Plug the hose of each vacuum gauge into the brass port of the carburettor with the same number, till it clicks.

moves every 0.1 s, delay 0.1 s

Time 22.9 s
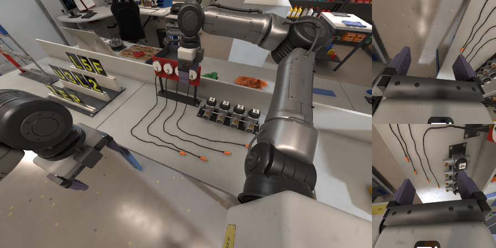C551 R504570367500600500539500592094e583536354 L444580278500600500539500592094e423544200 E433552

hold
B500500498
B500500492
B500500484
B500500475
B500500467
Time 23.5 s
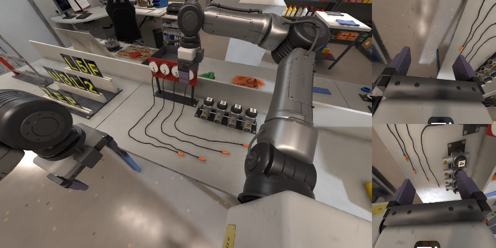C551 R504570367500600500539500592094e582536355 L444580278500600500539500592094e423544199 E433552

B500500459
B500500452
B500500445
B500500440
B500500434
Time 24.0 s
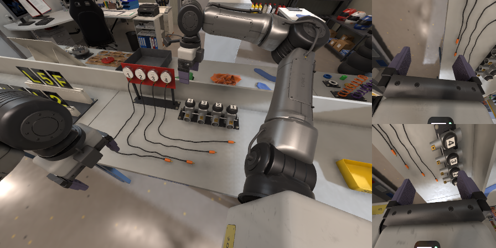C551 R504570367500600500539500592094e583536354 L444580278500600500539500592094e423544200 E433552

B500500430
B500500425
B500500422
B500500420
B500500418
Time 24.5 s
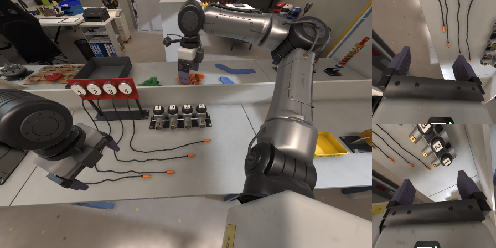C551 R504570367500600500539500592094e579536356 L444580278500600500539500592094e423544196 E433552

B500500417
B500500417
B500500418
B500500419
B500500421
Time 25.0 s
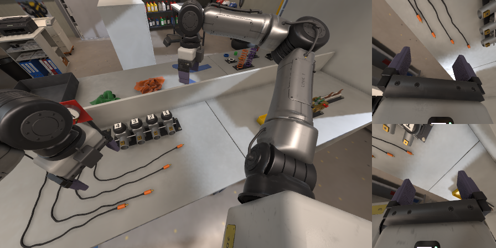C551 R504570367500600500539500592094e579536356 L444580278500600500539500592094e423544196 E433552

B500500426
B500500430
B500500434
B500500440
B500500445
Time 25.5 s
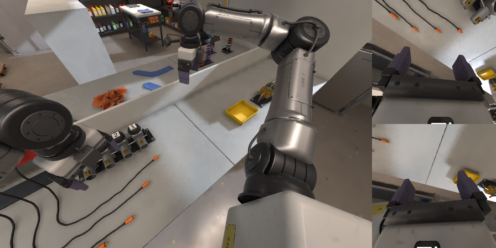C551 R504570367500600500539500592094e583536354 L444580278500600500539500592094e423544200 E433552

B500500452
B500500459
B500500467
B500500475
B500500484
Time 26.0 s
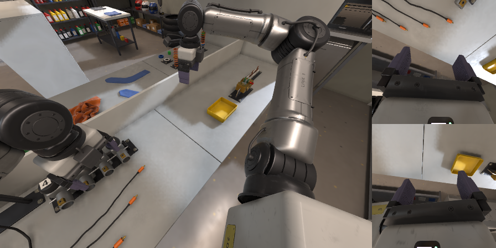C551 R504570367500600500539500592094e583536354 L444580278500600500539500592094e423544200 E433552

B500500492
hold
hold
hold
hold
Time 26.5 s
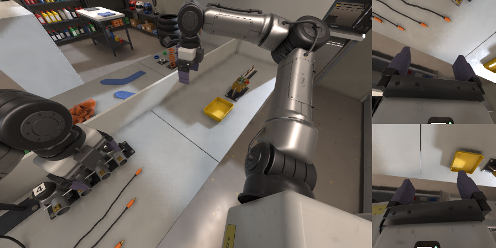C551 R504570367500600500539500592094e583536354 L444580278500600500539500592094e423544200 E433552

hold
E508500
E529500
E559500
E592500
E620500
E641500
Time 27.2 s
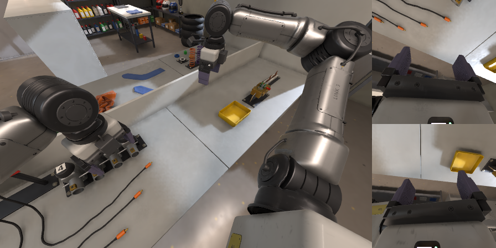C551 R539570361500600500561500579094e613536328 L459580291500600500562500579094e417544221 E448552

E651500
E650500
E638500
E617500
E587500
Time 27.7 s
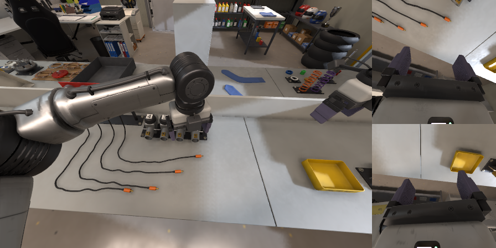C551 R620570297500600500599500513094e649536222 L513580303500600500599500513094e435544283 E493552

E552500
hold
hold
hold
hold
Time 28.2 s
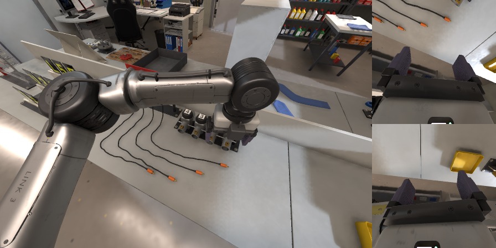C551 R632570267500600500599500489094e643536187 L530580298500600500599500489094e449544297 E507552

hold
hold
L506513502496493498460
L512527504492485495460
L515536504490480493460
L516537504489478493460
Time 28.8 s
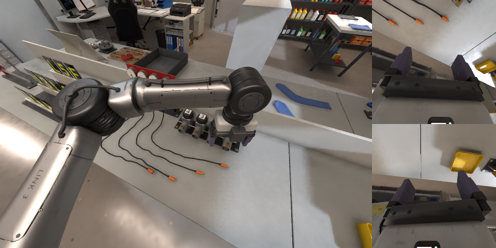C551 R632570267500600500599500489094e643536186 L533587299505600493600495504084e450549298 E507552

L516538505489477493460
L515538504489477492461
L514538504488477492500e493532503
L513537504488477492500e493531503
L512535504488476492500e493532501
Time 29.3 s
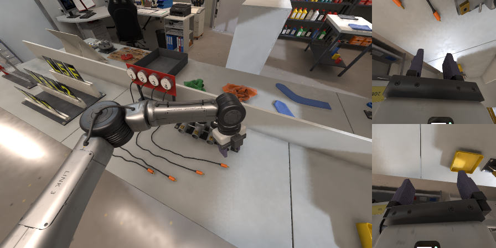C551 R632570267500600500599500489094e643536186 L542610302528593477585487551035e449570301 E507552

L510534503488476492500e490532500
L509533503488476492500
L508532503489477492500
L507530502489477492500
L505528501489478493500
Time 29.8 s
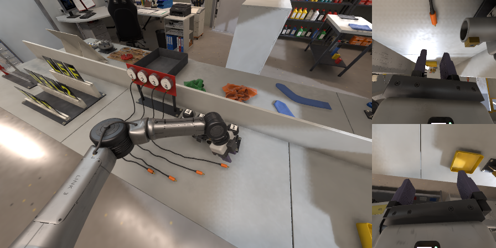C551 R632570267500600500599500489094e643536186 L547626303549583475556491582032e444584300 E507552

L503525501490480493500
L502521501492483494500
L501518501495490496500
L501515500e499507498
L501511500
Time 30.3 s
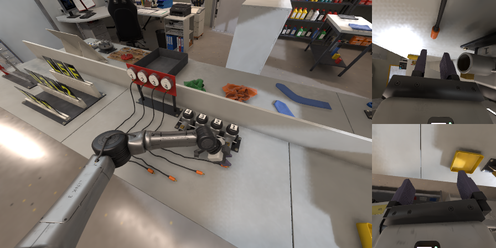C551 R632570267500600500599500489094e643536187 L548639304564574480530500595032e439597298 E507552

L500507500
L499504500
hold
hold
hold
L500509498
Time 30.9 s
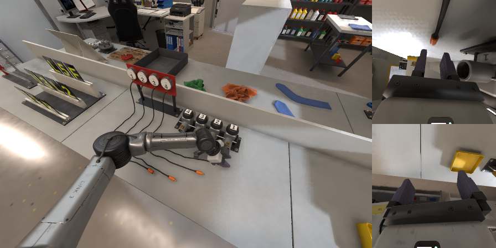C551 R632570267500600500599500489094e643536186 L548641304564574480531500595032e439598297 E507552

L499517496500501501500
L499518496
L500514498
L500509500
L500504500
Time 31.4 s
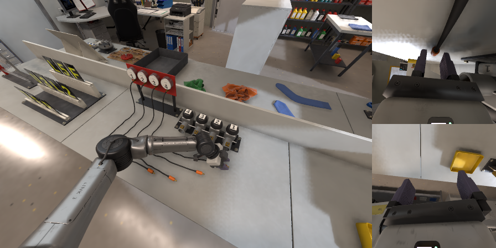C551 R632570267500600500599500489094e643536187 L548648303563575479531500595032e440602296 E507552

hold
L500500500500500500468
L500500500
hold
hold
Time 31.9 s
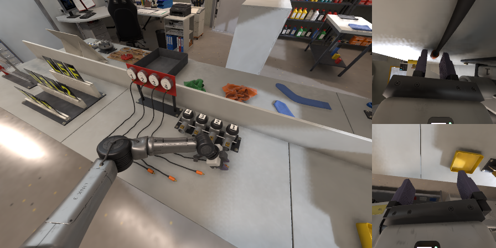C551 R632570267500600500599500489094e643536186 L548648303563575479531500595020e440602296 E507552

hold
hold
hold
hold
L498488502507506503500
L496476504514512506500
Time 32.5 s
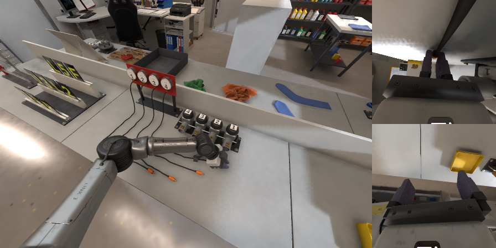C551 R632570267500600500599500489094e643536187 L548647303561576480534497594013e440600297 E507552

L491468508519516508500
L484468512521517509500e497459509
L476469515522518510500e493456508
L471471517522518510500
L466473521522518510500
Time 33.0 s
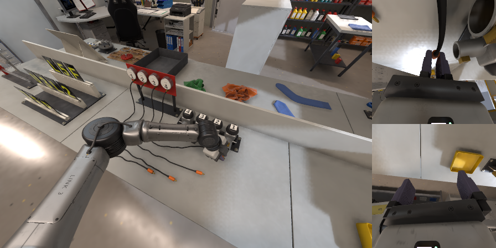C551 R632570267500600500599500489094e643536186 L538630309543590496564472572013e437579301 E507552

L463476524522518510500
L460479525522518510500
L459481525522518509500e471472496
L459484526522518510500e472476495
L460487527523518510500e470479493
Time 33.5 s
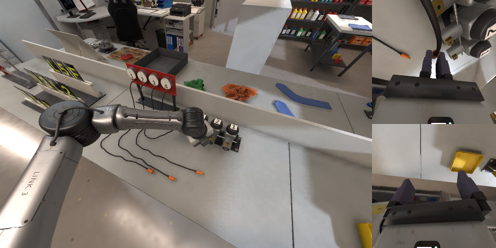C551 R632570267500600500599500489094e643536186 L519619321531593520586464536013e426566300 E507552

L462490528523518510500e470483492
L464492527522518510500e473489492
L468494526522518510500e475492492
L473497526522518509500e477495492
L480500523522518509500e483499494
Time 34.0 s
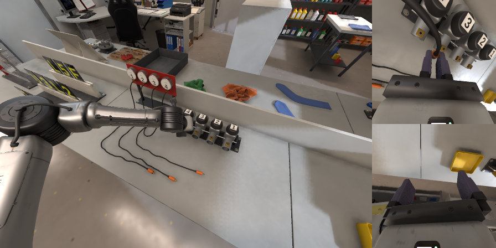C551 R632570267500600500599500489094e643536186 L499615336526584548597476490013e411559296 E507552

L486502521522517509500e488502496
L494504517520515508500e493504498
L499506513516513507500
L501508507510508504500
L500510502
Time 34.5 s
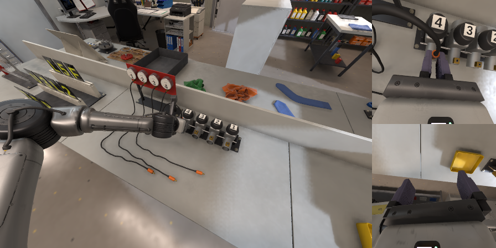C551 R632570267500600500599500489094e643536186 L495618345531567567591500458013e405561294 E507552

L500510500
L500508500
L501505500
L500504500
L500502500
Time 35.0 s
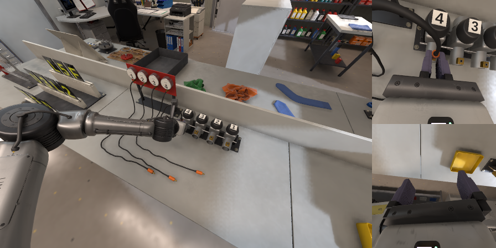C551 R632570267500600500599500489094e643536186 L495622345531567568591500458013e405564295 E507552

hold
hold
L500503499
L499506499
L499508499
L499507499
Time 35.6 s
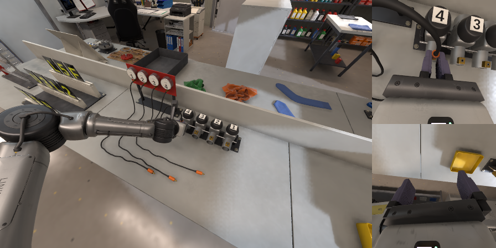C551 R632570267500600500599500489094e643536186 L495623345531567568591500458013e405565295 E507552

L500506499499500501500
L499508498
L499511497498500501500
L498512496498500501500e503501501
L498513496e502501501
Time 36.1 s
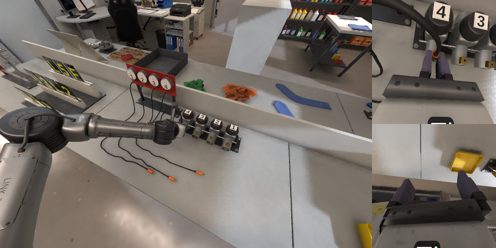C551 R632570267500600500599500489094e643536186 L495625345531567568591500458013e405567295 E507552

L498516496497500502500
L497518495496500502500
L497519495
L497518494
L497518494496499502500
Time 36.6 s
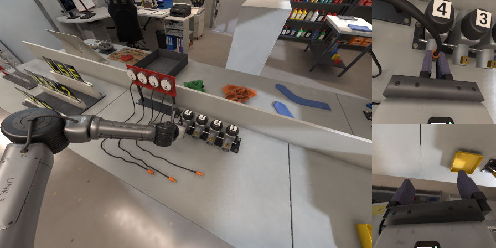C551 R632571267500600500599500489094e643537186 L495628345532566568590500457013e406568295 E507552

hold
hold
L498512496
L499507498497500501500
L500502499499500501500
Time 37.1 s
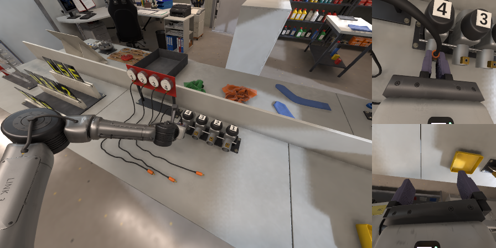C551 R632570267500600500599500489094e643536186 L495627345532567568591500458013e406568295 E507552

L500498500500500500500
hold
hold
L500500500
hold
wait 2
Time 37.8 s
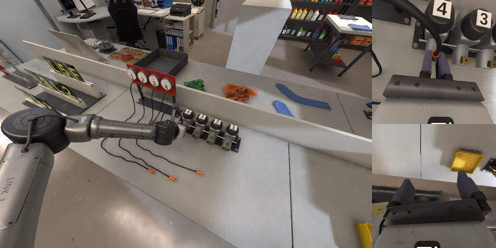C551 R632570267500600500599500489094e643536186 L495627345532567567591500458013e406568295 E507552

L500500500500500500519
hold
hold
hold
hold
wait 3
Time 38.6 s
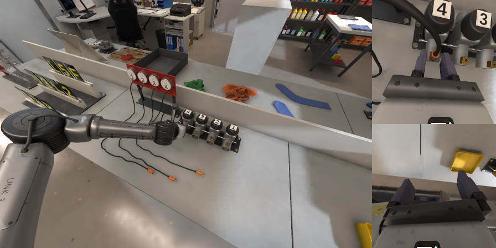C551 R632570267500600500599500489094e643536186 L495627345532567567591500458032e406568295 E507552

L498500495498498499500
L495498484493494497500
L494496475487489494500
L497497470482485492500
L502499469479483491500e501497500
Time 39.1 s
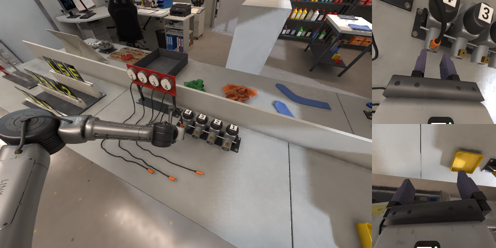C551 R632571267500600500599500489094e643536186 L493626336528575559595486473032e403567294 E507552

L506500468477482491500e503497501
L509500468477482490500e506501502
L512500468477481490500
L515500468477481490500
L518502469477482490500
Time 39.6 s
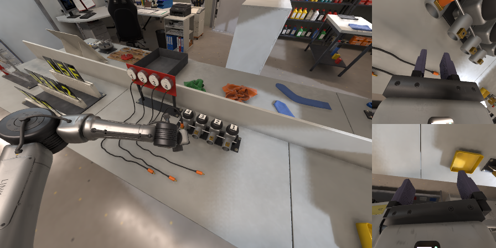C551 R632570267500600500599500489094e643536186 L497626320527589536594467513032e405567295 E507552

L519502470477482490500
L519504472477482490500
L520505474477482490500e507515502
L520506475477482490500e506517501
L519507477477481490500e505520500
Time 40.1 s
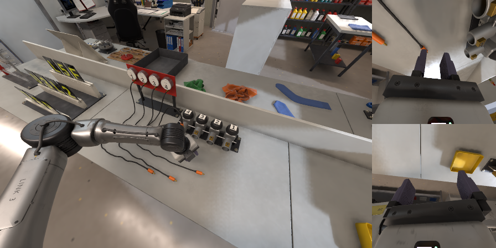C551 R632571267500600500599500489094e643537187 L508628305537593507575466557032e409575296 E507552

L517509480477481490500
L516510483477482490500
L514511487478482490500
L511513490479483490500
L507514494481484491500
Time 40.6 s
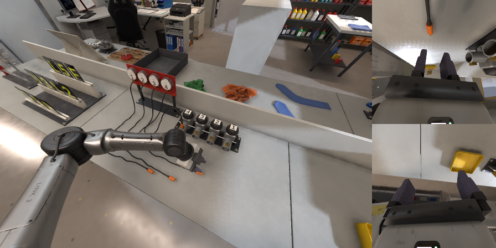C551 R632570267500600500599500489094e643536186 L517633296555582485544487589032e410588295 E507552

L504513496485488494500
L501514499492494497500
L500513500
L500510500
L500506500
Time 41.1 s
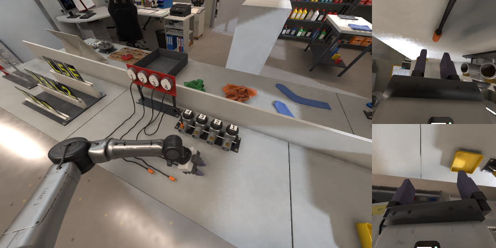C551 R632570267500600500599500489094e643536186 L518640294564574479530501595032e408598292 E507552

hold
hold
hold
L500509500500501500500e501502500
L500518500500502500500e502506499
L500519500
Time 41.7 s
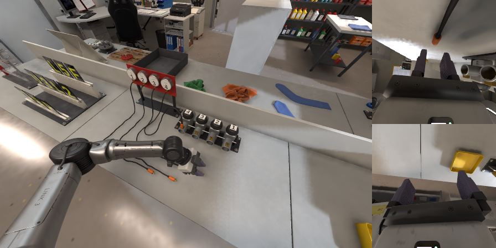C551 R632570267500600500599500489094e643536186 L518642294564574479531500595032e408599291 E507552

L500514500
L500509500
L500504500
hold
L500500500500500500468
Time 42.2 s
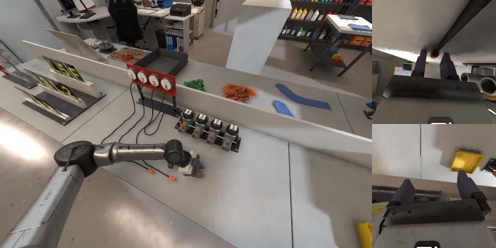C551 R632570267500600500599500489094e643536186 L518649294563574478532500595032e409602291 E507552

hold
hold
hold
hold
hold
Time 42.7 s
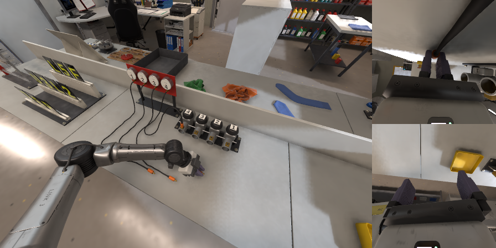C551 R632570267500600500599500489094e643536186 L518649294563574478532500595013e409602291 E507552

hold
hold
L500488502507506503500
L500476504515512506500
L499469508520515508500
L498469511521517509500
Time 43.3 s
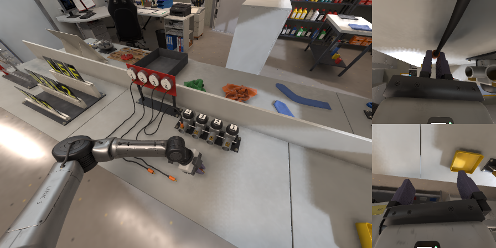C551 R632570267500600500599500489094e643536186 L518641296555582484546486588013e412594294 E507552

L496469514522518509500
L496471517522518510500e510462509
L495474520522518510500e510463507
L494476523522518510500e509465505
L494479524522518509500
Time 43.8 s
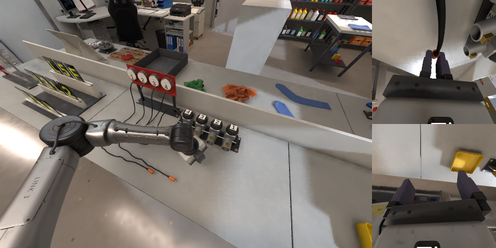C551 R632570267500600500599500489094e643536186 L515625306537593506575467557013e417574299 E507552

L493482526523518509500
L494484527523518510500
L494487527522518510500
L495489527522518509500
L496492527523518509500e501483499
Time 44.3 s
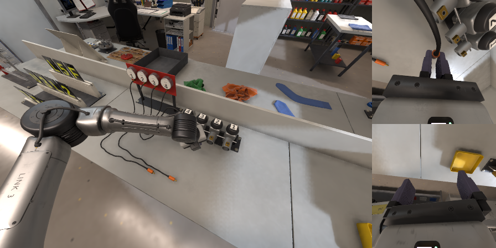C551 R632569267500600500599500489094e642536186 L512617319527591531593466517013e419564299 E507552

L497495526523518509500
L499497526523518510500
L501501523522517510500
L502502521522517509500
L504503517519515508500
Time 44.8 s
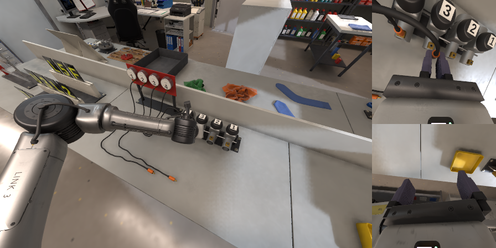C551 R632570267500600500599500489094e643536186 L512616333528575560595488470013e420560299 E507552

L504505513516513507500
L503508507510508504500e502502501
L501510502
L501509500
L500509500
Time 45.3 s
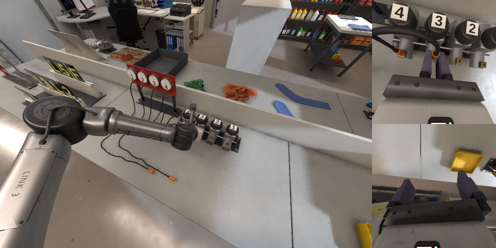C551 R632570267500600500599500489094e643536186 L513620337531567567591500458013e422561299 E507552

L500506500
L500504500
hold
hold
hold
L499503500
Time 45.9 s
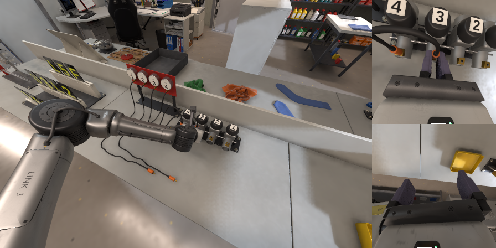C551 R632570267500600500599500489094e643536186 L513623337531567567591500458013e422564299 E507552

L499506499
L499507499
L500507499
L500507500
L499507499499500501500
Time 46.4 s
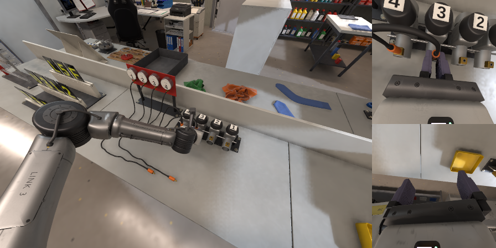C551 R632570267500600500599500489094e643536186 L513625337531566568591500458013e422566299 E507552

L499506498
L499506498
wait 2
L499509497498500501500
L498512497
L498514496497500501500
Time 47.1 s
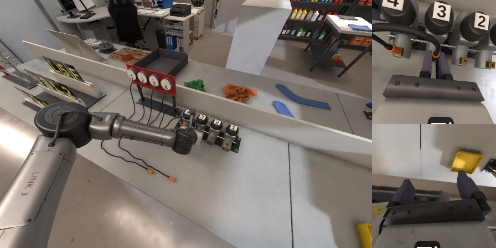C551 R632570267500600500599500489094e643536186 L513626337531566568591500458013e422567299 E507552

L498516496
L498519495496500502500e505504501
L498521495495500503500
L498521495
hold
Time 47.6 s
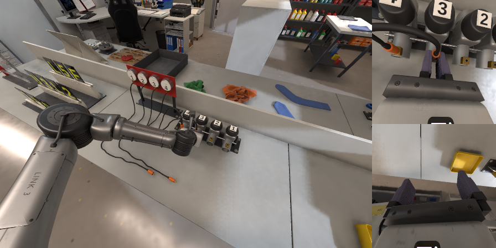C551 R632571267500600500599500489094e643537186 L513628336532566568591500458013e422568299 E507552

hold
L498512496497500501500
L499507498
L500502499498500501500
L500499500500500500500
L500498500
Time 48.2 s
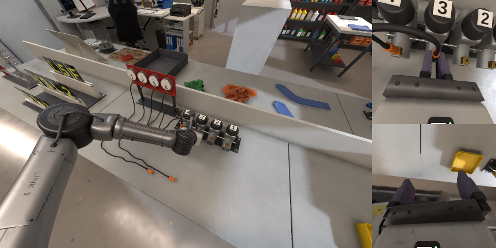C551 R632571267500600500599500489094e643536186 L513628337532567568591500458013e422568300 E507552

hold
hold
L500500500
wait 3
L500500500500500500519
hold
hold
